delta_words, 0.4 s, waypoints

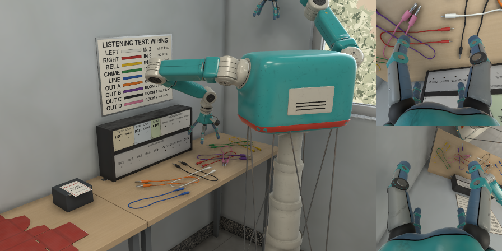R 403 -3 1953, -13 98 12, -91 -7 -40, 126, tips 0 -73 123, 72 0 123, 0 72 123, -72 0 123. L 73 567 1722, -8 98 18, -15 16 -98, 126, tips 0 73 123, 73 0 123, 0 -73 123, -73 0 123. Base. Camera 1485, 0 29 96, 100 1 0

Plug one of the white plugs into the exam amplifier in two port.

R right 0m500500500 L left 4 down 2 near 10 tipnear 2 ccw 1 tipleft 1 B500500500
